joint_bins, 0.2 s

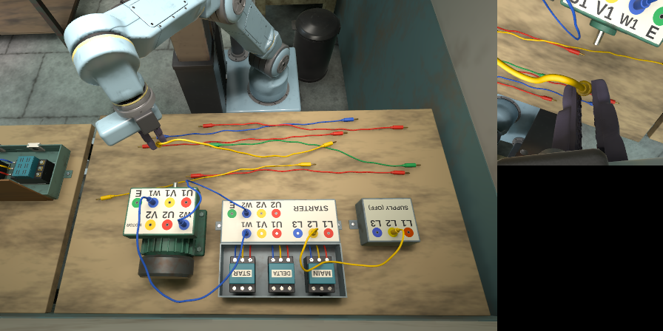R joints 129 25 15 51 -35 120 -99, -180 -472 272, 13 -22 -97, -84 -55 1, 10. Torso joints 291. Base. Camera 13 -753 779, -3 40 -92, 100 -1 -4

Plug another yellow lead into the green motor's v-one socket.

126 133 126 119 151 108 162 0 128 128 128 128
